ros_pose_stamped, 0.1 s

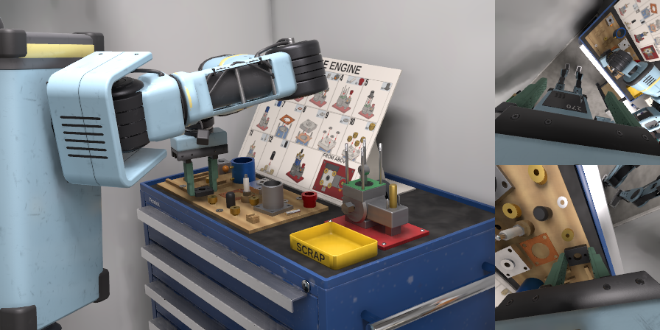R 415 -180 34, 0 1 -100, -71 70 1, 40. L 361 -11 478, 0 0 -100, 0 -100 0, 110. Base. Camera -997 -889 558, 88 37 -29, 37 -93 -6
right_pose: {position: {x: 0.4150, y: -0.1804, z: 0.0339}, orientation: {x: -0.387, y: 0.922, z: 0.005, w: 0.002}}
right_gripper: {position: 0.0397}
left_pose: {position: {x: 0.3612, y: -0.0105, z: 0.4777}, orientation: {x: -1.000, y: 0.000, z: -0.002, w: 0.001}}
left_gripper: {position: 0.1100}
base: {forward: 0.0000, left: 0.0000, turn_left: 0.000}

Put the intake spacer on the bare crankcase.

right_pose: {position: {x: 0.4126, y: -0.1914, z: 0.0671}, orientation: {x: -0.391, y: 0.920, z: 0.005, w: 0.001}}
right_gripper: {position: 0.0270}
left_pose: {position: {x: 0.3608, y: -0.0105, z: 0.4779}, orientation: {x: -1.000, y: 0.000, z: -0.002, w: 0.001}}
base: {forward: 0.0001, left: 0.0001, turn_left: 0.000}
